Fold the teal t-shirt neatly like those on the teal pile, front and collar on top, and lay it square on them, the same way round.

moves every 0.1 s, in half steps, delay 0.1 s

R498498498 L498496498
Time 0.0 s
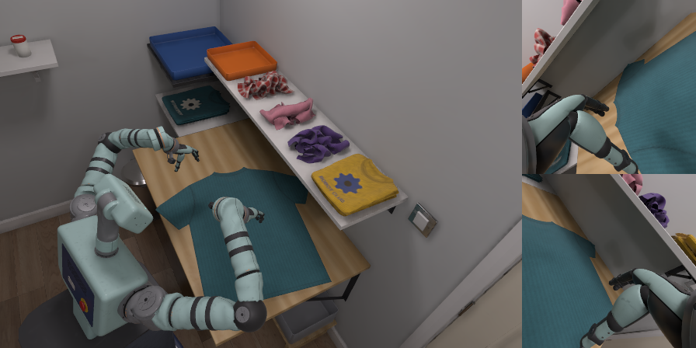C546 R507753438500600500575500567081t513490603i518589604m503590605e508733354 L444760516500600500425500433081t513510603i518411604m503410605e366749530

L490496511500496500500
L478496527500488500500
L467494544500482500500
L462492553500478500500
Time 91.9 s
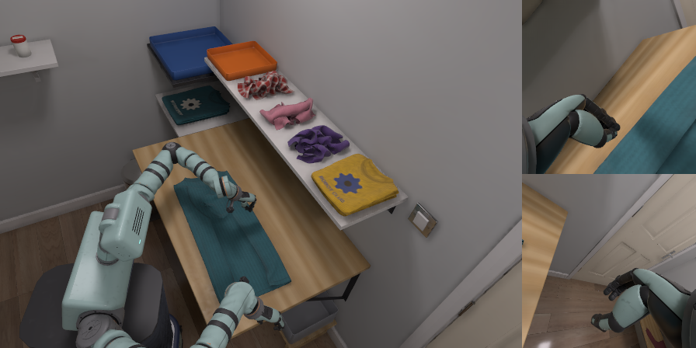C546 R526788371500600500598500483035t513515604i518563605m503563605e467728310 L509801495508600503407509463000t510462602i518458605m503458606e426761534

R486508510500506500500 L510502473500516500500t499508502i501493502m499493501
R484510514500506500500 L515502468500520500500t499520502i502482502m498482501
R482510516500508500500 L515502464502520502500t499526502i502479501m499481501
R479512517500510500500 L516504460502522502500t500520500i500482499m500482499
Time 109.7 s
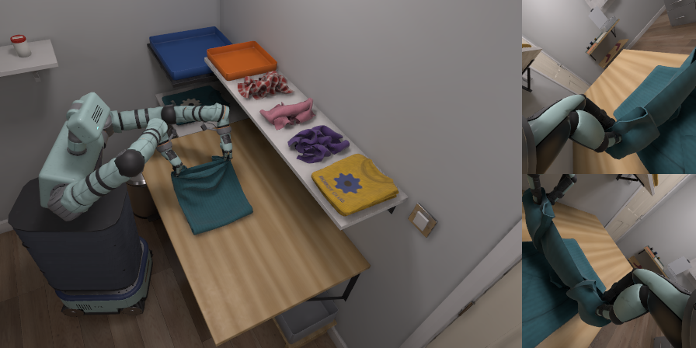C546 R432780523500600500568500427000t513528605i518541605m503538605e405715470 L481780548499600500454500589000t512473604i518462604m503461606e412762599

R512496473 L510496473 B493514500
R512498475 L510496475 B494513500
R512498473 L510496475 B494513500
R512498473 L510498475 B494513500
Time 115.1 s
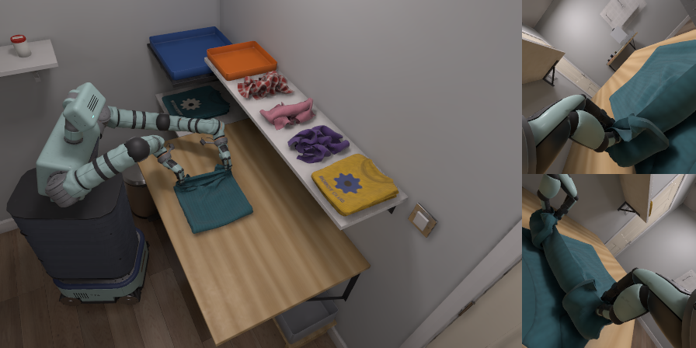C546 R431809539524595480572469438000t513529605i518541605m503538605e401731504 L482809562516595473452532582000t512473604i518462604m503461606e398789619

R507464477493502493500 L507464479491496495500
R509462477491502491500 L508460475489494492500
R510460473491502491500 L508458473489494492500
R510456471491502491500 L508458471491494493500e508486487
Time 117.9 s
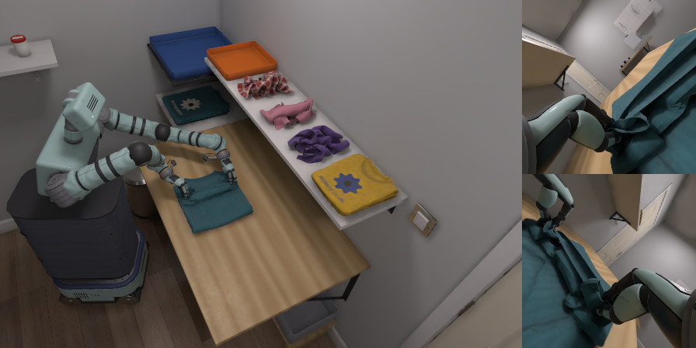C546 R438818526537588471569453445000t513529605i518541605m503538605e403734502 L488818549526588461453547575000t512472604i518462604m503461606e399796607

R481506534504492503500 L481504534504504503500
R483504532504492503500 L481504534502504502500
R483504532502494502500e500516512 L481504532502504502500
R481504532502494502500 L481504532504504503500
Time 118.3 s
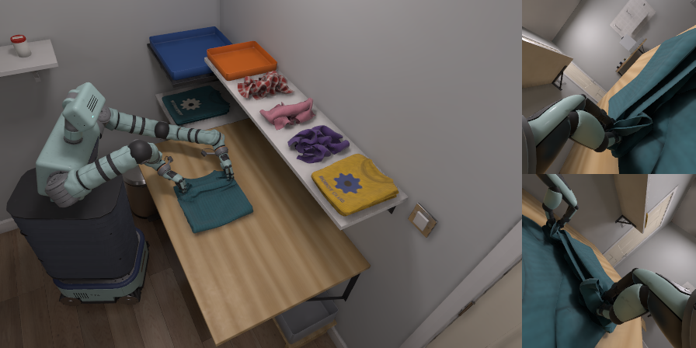C546 R434820534536590474573456448000t513529605i518541605m503538605e402736507 L484820558523589462455545577000t512472604i518461604m503461606e396798613

R484502530502494502500e501516510 L484502530504504503500
R484500528502494502500e506520503 L484502528502504502500
R484500524504494503500e508524499 L484500526502504502500
R486500524504494503500e506520501 L486498526
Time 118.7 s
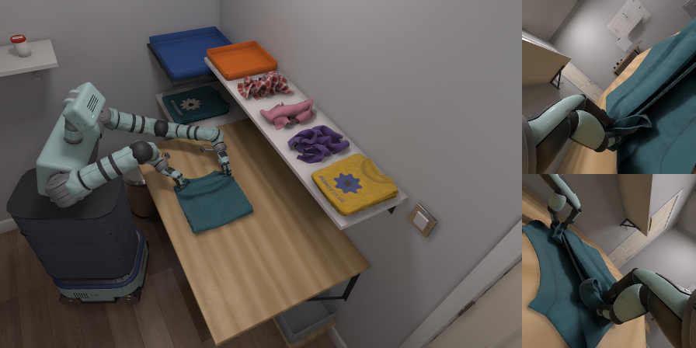C546 R430821541535591477576458451000t513529605i518541605m503538605e402741509 L480821565520591463456542579000t512472604i518461604m503461606e393799619

R487498522e503520505 L485496522502502500500
R487500518502496502500e503520505 L485500520502504500500
R492498511e502510502 L492496511502502500500
R496498501500498500500e502508500
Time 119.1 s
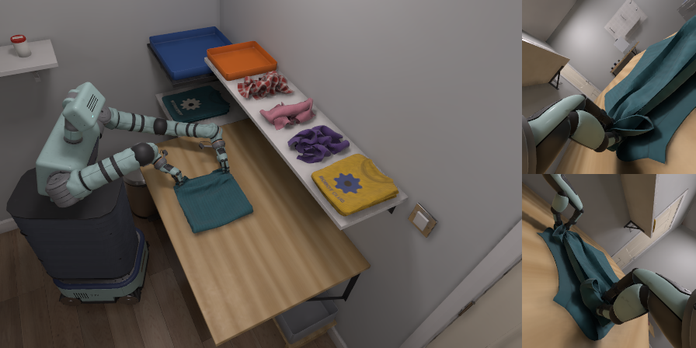C546 R428821546534591479578460452000t513529605i518541605m503538605e403743510 L478821570520591464458541581000t512472604i518461604m503461606e392799622

hold
hold
hold
R498496500503504505500 L496498499506502503500
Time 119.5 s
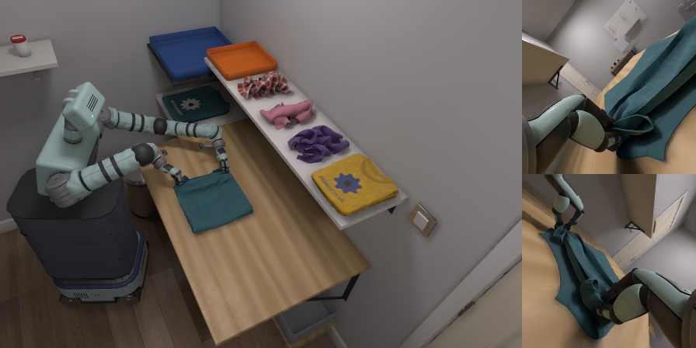C546 R428821546535591479578459453000t513529605i518541605m503538605e403743510 L478821570520591464457541581000t512472604i518461604m503461606e392799622

R498496500507506509500e505500491 L496498501509502505500
R498498500508508511500 L496496501511500508500
R498498502508508511500 L496496501513502508500
R500496500505506507500 L498494500510502503500
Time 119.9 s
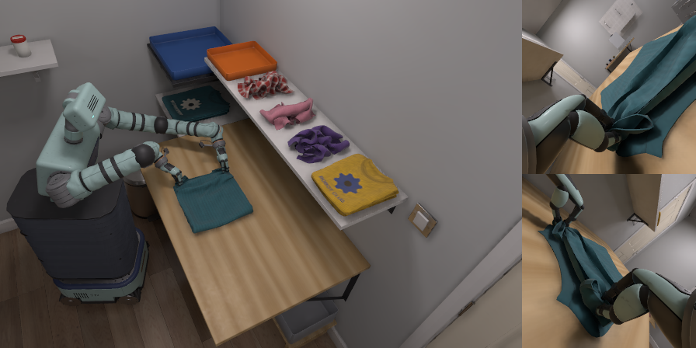C546 R428821546527594482578467447000t513529605i518541605m503538605e403743509 L478822570515594470457533584000t512472604i518461604m503461606e393797622

hold
L496496499
hold
R498498500502500500500i497480490m501490494 L498498498502500500500i496519489
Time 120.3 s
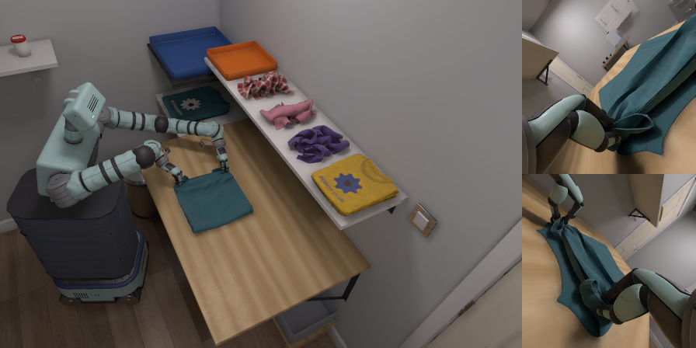C546 R428821547525595483578470445000t513529605i518541605m503538605e404743508 L478821571514595473457531585000t512472604i518461604m503461606e394796622

R498498500505504507500t502522491i498489495m501498497 L496498497508500503500t503479491i498510494m501504496
R498498500508510513500t500503498i500509501m500511501 L496496499513500508500t501497499i500491501m500485502
R498498502512512516500t499486500i500521501m499526501 L496494501517502509500t501513500i500480501m500476500
R496498501514512516500t500482500i501524499m500521500 L494496501519502509500t501517501i500475501m501480500
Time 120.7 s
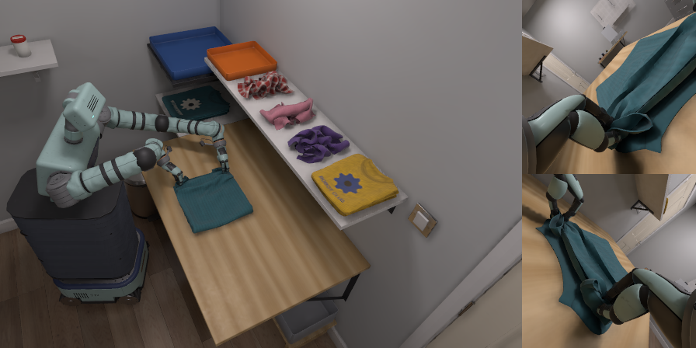C546 R427822547516598487576479439008t513529604i517549606m504549606e406745504 L477822571510598481456521587008t513472604i518453605m503449607e396793621

R496496501514512514500t500482501m500514499 L494496499519500509500t500517501i499479500m501489498
R498496502514512514500t500492500i500508499m500508499 L494496499519500509500t500508500i500489500m501493499
R498498500512512514500 L494496499517502509500
R498498500510510512500 L496496499515502508500
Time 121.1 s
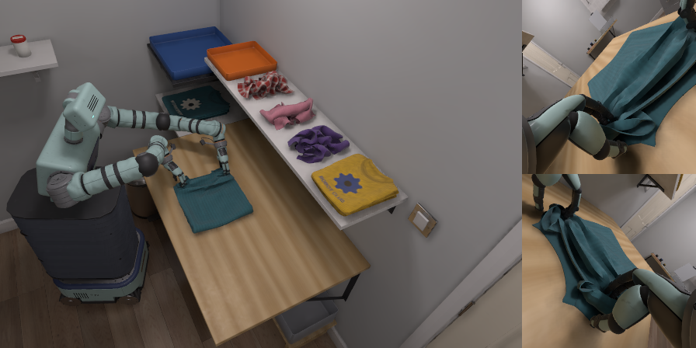C546 R427822548506600495573493432040t513513605i518566605m504564605e408747501 L477822572504600493456508589040t513487604i518434605m504436605e398789620

R496498501511508510500 L496496499513500506500
R498498500509508509500 L496496497511500506500
R498496498505506507500 L496496499508500503500
hold
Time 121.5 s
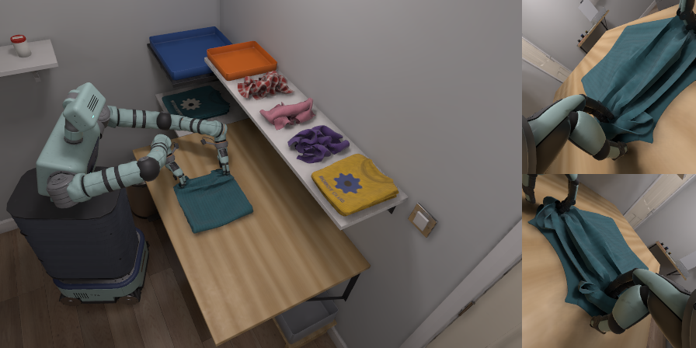C546 R426822549498600502568503427041t513513604i518566605m503566605e409749497 L476822573499600503456497590041t513488604i518434606m504434605e400785617

hold
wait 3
L496498497
hold
hold
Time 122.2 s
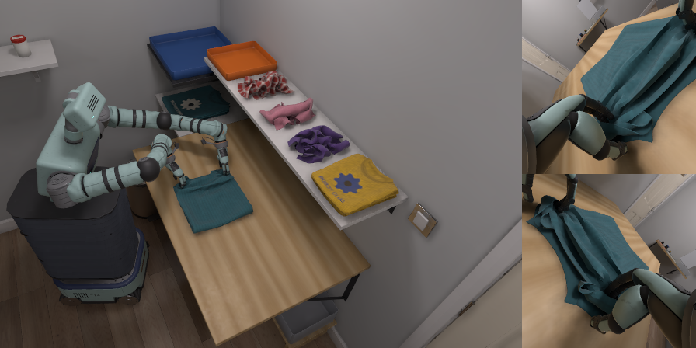C546 R426822549498600502568503427041t513513604i518566605m503566605e409749497 L476822573499600503456497590041t513488604i518434606m504434605e400785617

L496496497
hold
R498494498500500498500t500496500i500504500m500504500 L496492497498500500500t500504500i500496500m500495500
R498486500497500495500 L496484499496500497500e504490503
R498480500493500493500 L496480499492500497500
R498482498491500493500 L496482499489502494500
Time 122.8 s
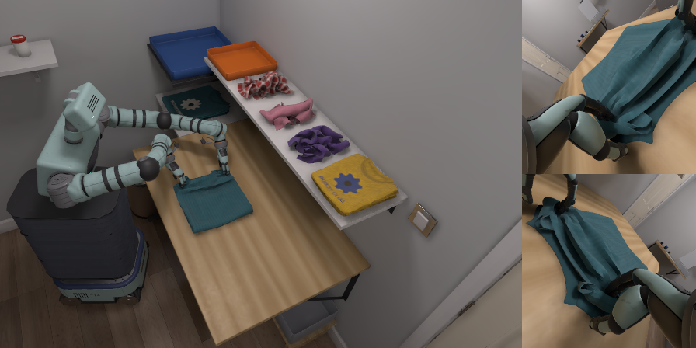C546 R426820549500600500568500427047t513510604i518569605m503569605e408747499 L476820572500600501456499590048t513491604i518431606m504430605e399784619

R499490496491500493500 L498490500489502494500
R498500498493500493500 L498498498491500495500
R498508500495500493500 L496508497492498497500
R498514500497500495500 L496514499494500497500
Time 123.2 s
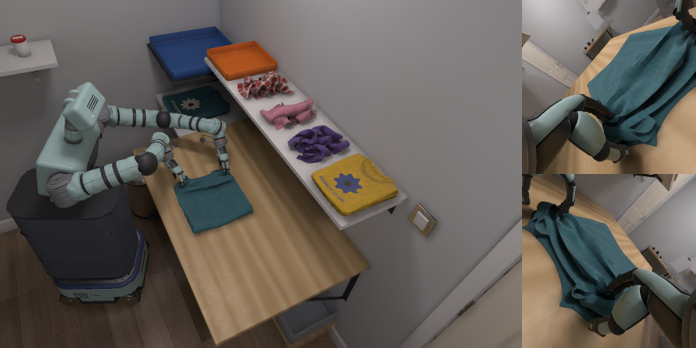C546 R426819549504600495568493427048t513509604i518570605m503570605e407746501 L476819572503600494457507590049t513491604i518430606m504430605e398786620

R498516498497500495500 L496516499496500497500
R498516498498500498500 L498516498
R498510498 L498508498
R498504498 L496502497
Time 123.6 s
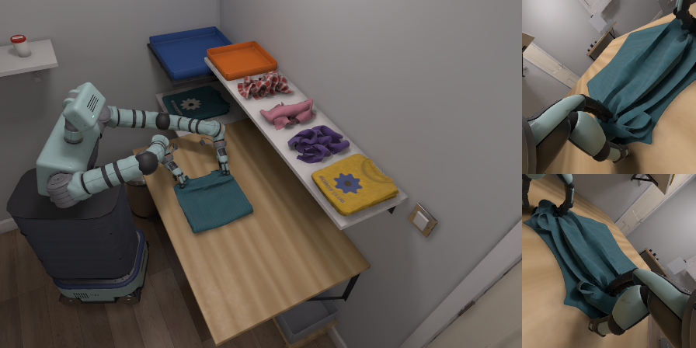C546 R426823549507599492567489427049t513509604i518570605m503570605e407748504 L476823572505599490457511589049t513491604i518430606m504429605e397789621

Lm499500500
hold
hold
Rm500501500 Lm500501500
R498500498 L498500498
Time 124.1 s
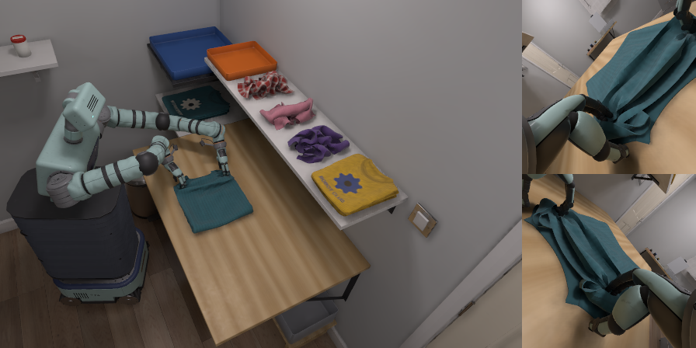C546 R426824549507599492567489427049t513509604i518570605m503570605e407748504 L476824572505599491457511589050t513492604i518430606m503429605e397790621

L498502498
R498500498 L498502498
R498500498
R500500498 L498502500
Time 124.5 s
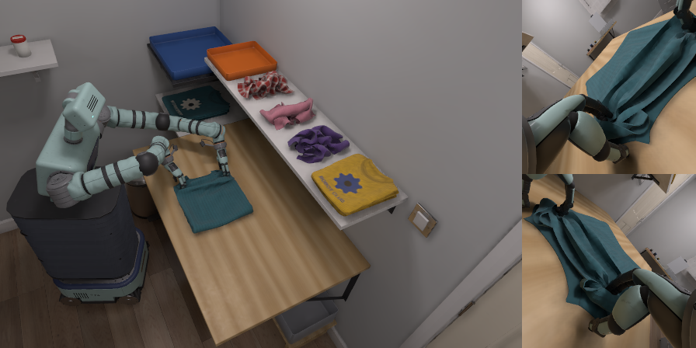C546 R426824548507599492567489427049t513509604i518570605m503571605e407749504 L476825572505599490457511589050t513492604i518430606m503430605e397790620

R500500498
R498502498
L496502497i499500500
hold
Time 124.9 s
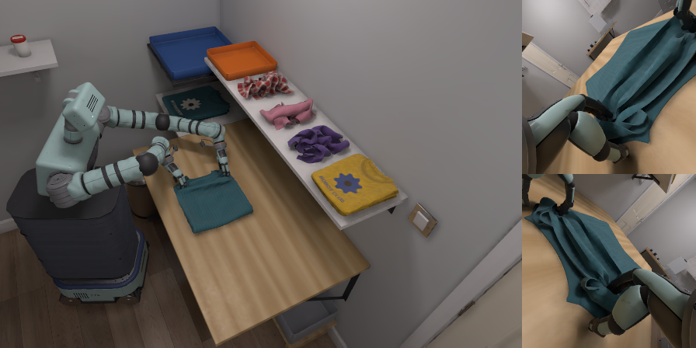C546 R426825548507599492567489427049t513509604i518570605m503571605e407749504 L476825572505599490457511589050t513492604i518430606m503430605e397790620

R500500498 L498502500
Lm501501500
Rm500499500 Li500500499
Ri501500501
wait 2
Rm501500501
Li500500501m500501501
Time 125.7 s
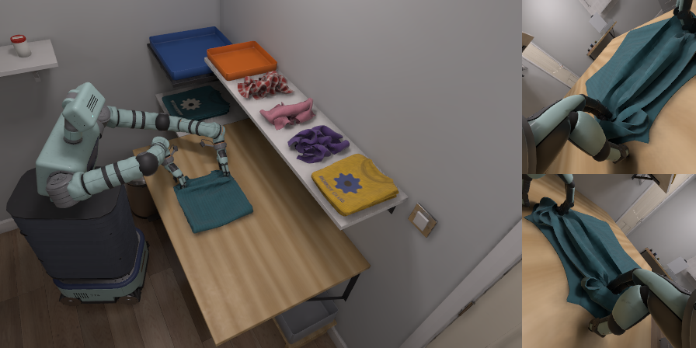C546 R427825548507599492567489427049t513508604i518570606m503570605e407749504 L476825572505599490457511589050t513492604i517430605m504430605e397790620

R498500500498498498500 L496502497498500500500
R498502500497496495500 L496504497496500499500
R500502498497494495500i500500499 L498504500496502499500
R500500498496496497500 L498504500496502499500
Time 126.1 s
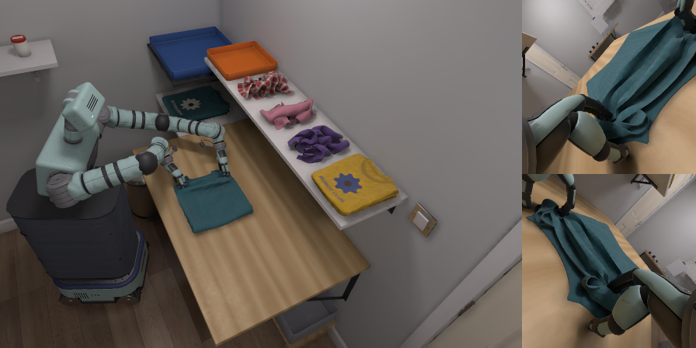C546 R426825548510599490569486429049t513508604i518570606m504570605e406749505 L476825572506599488457514589050t513492604i517429606m504430605e396791620

Ri499500499m499500500 L498504498498500500500
R500502498 Lm500501500
Li501501499
Lm499501500
R498504498
hold
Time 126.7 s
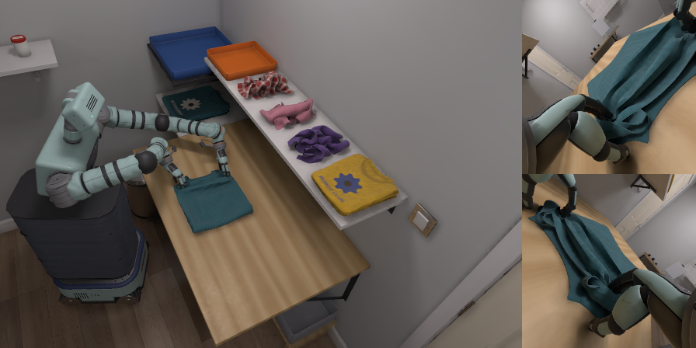C546 R426825548511599489569485430049t513509604i517570605m503570605e406749506 L476825572507599486457515589049t513492604i518430605m503430605e396792620

Lt500499501i500500501
Ri501500500 Lm500500501
Ri501500501m501501500 L498504500
Rt500499500
R500502498500498500500t500504500i500495500m500496500 L498504498t500497500i500504500m500504500
R500502498498496498500t500509500i500489500m500490500 L498504498498500500500t500492500i500510500m500510500
R500502498498496498500t500512500i500488500m500488500 Lt500490500i500512500m500513500
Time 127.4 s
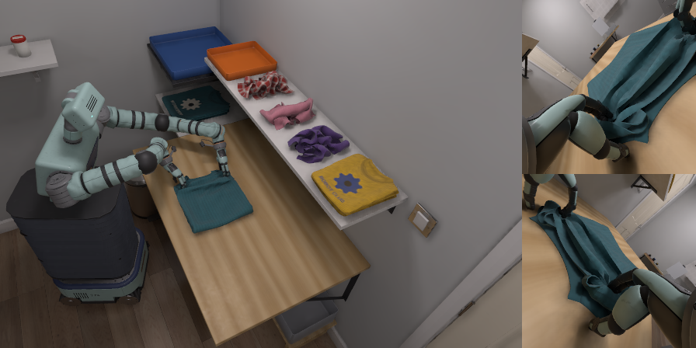C546 R426825549512599489570484431044t513511604i518567605m503568605e406749506 L476825572507599486457516589045t513491605i518433606m503432606e396792621

R498502498498496498500t500511500i500489500m500489500 L498504500496500497500t500490500i500511500m500512500
R498502498496496497500t500505499i500496499m500498499 L496504499496500497500m500503499
R496502499495494495500t501516496i499489497m500494498 L496504501496500497500t500495499m500499499
R496502501497494495500t502525491i499482494m500490497 L496504501494500497500t500493498i499506498m500504499
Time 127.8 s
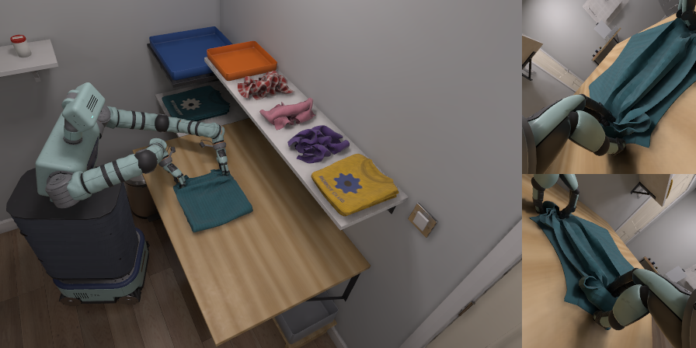C546 R427826548514598487572481433027t513521604i518559605m504561605e406748507 L476825572508598483458519589029t513482605i518442606m503439605e395793621

R498502500499496496500t503525490i499482494m500489497 Lt501482495i499513496m500509498
R498500498496496497500t502516493i500488496m500491498 L498504500496500499500t503474490i499519493m501512497
R498500498496498497500t501510496i500491497 L498504500496500499500t503477491i499517494m501510497
R498502498498500498500t501506499i500494499m500497501 L498504500496500499500t502488496i500510497m500507499
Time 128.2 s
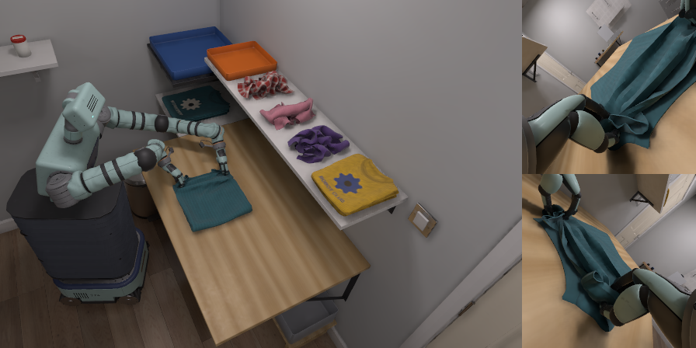C546 R427826548518597484573476436002t514536600i517549603m504552602e404748509 L476826572510597479458523588004t513465600i517452603m504446603e394795622

Rt500502500i500496499m500499501 Lt501494499i500507498m500504500
Rt500499501i500497500m500500501 Lt501498500i500505499
Rt499497501i500498500m500500501 Lt500501501i500504500m500502501
Rt499496502i500500501m500500502 Lt500503502i500503500
Rt499496502i500501501m500501502 Lt500504502i500502500
Rt499496502i500502501 Lt500503501i500501500
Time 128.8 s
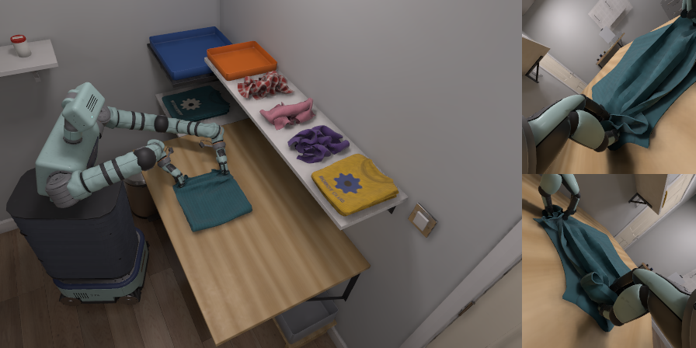C546 R426826548518597484573476436007t513530603i518549604m504551604e404748509 L476826572510597478458525587007t513470603i518452605m504448604e394795622

L498504498502500500500
R500496500504500503500t500494501i500505501m500505501 L498498500506500501500t500505501i500496501m500497501
R498486500505498505500t500485501i500514501m500513501 L500490502510498503500t500514501i500485501m500488501
R498480502505494507500t500480501i500520501m500515501 L497484504509498505500t500520501i500480501m500483501
R497476506505492507500t500483500i500517500m500516500 L493476505507500505500t500517500i500480500m500484500
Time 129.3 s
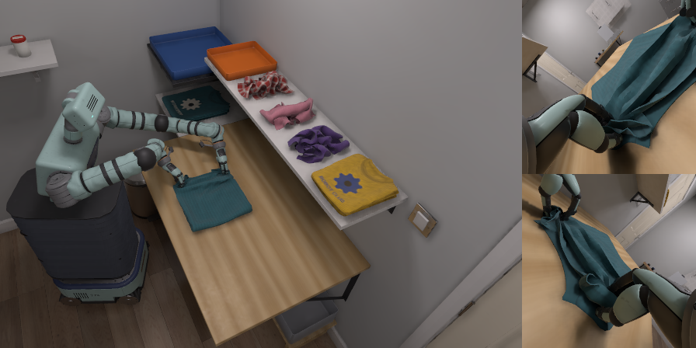C546 R426824549516598486575479437025t513521605i518558606m504559605e405746507 L476825573509598482457520588023t513479604i518444606m504442605e395793622

R495478507505492505500m500510500 L491476505506500503500m500487500
R495484505502492502500m500505500 L491484505i500495500m500495500
R498492502498492498500 L495490503500500498500i500499500m500499500
R500496500 L498494500496500497500
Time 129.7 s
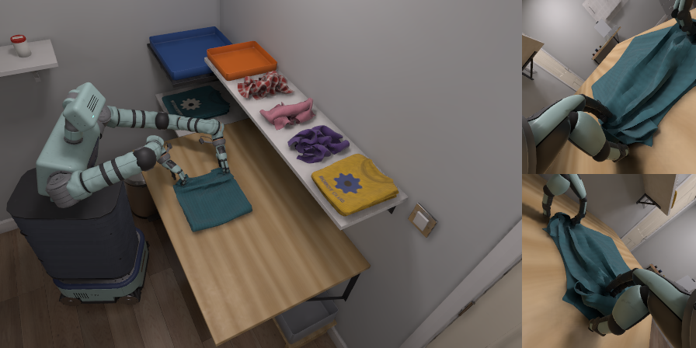C546 R426821550514598489579483441050t513508605i518571605m504571605e405744506 L475821574508599485457517589051t513492604i518429606m504427605e395791624

R500498500498498498500 L496498497
R498502500499498496500 L496502497496500499500
R498504498 L498502500
R498504498 L498502500
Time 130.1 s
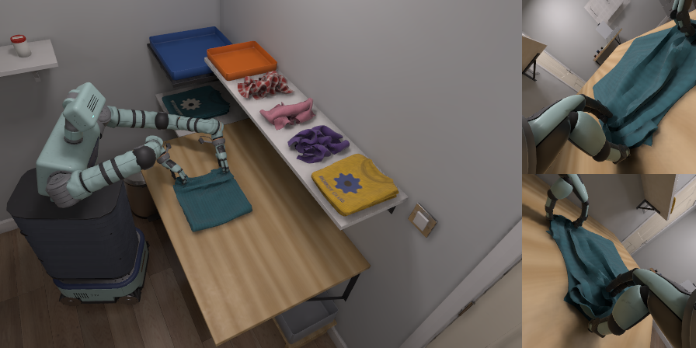C546 R426821551517598488580480443051t513508604i518571605m504571605e404743507 L475821574509598482457520588051t513492604i518429606m504428605e394792624

hold
hold
hold
R503492492501500504500t500495500i500505500m500504500 L499492496502502500500t500503500i500498500m500498500
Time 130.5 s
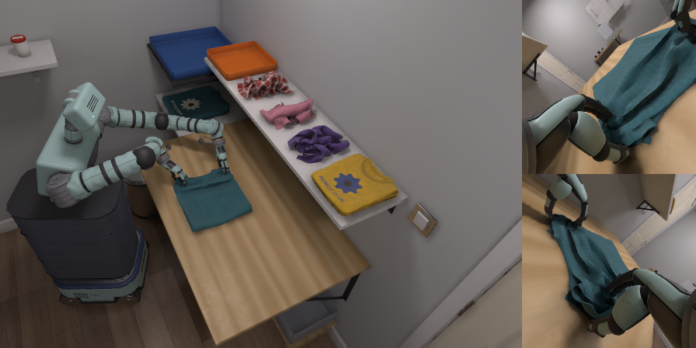C546 R426822551517598488580479443051t513508604i518571605m504571605e405744507 L475822574509598482457520588051t513492604i518429606m504428605e394792624

R510490487503500508500t500494500i500506500m500506500 L499486492504502501500
R508496489m500505500 L499492492
R501504494502500502500i500502500 L497502495502500500500
R498508498 L496510499
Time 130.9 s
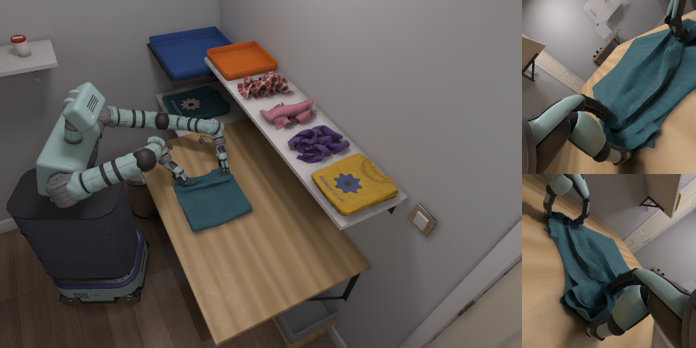C546 R428822549513599490581484443062t513502605i518577605m503577605e406744504 L476821573508598484458518589056t513495604i518427606m504426605e395791623

R498510500 L496512499
R498510498 L498510500
R498508498 L498506498
hold
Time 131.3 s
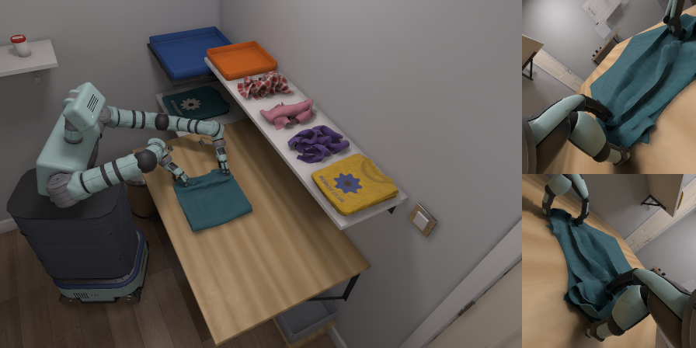C546 R428824549513599490581484443062t513502604i518577605m503577605e406745504 L476824574508598484457518589056t513495604i518427606m504426605e395792623

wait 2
R498498498
R498500498 L498500498
R498502498 L498502498
L496502497
